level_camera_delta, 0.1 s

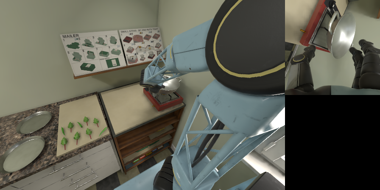R 130 469 668, 37 67 65, 33 -74 58, 113, tips 0 -68 182, 30 90 178, 0 68 183, -30 85 179. Camera 724, 0 63 78, 100 0 0

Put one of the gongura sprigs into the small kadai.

R500500500500500500539t500477495i500527486m500522495r500530485
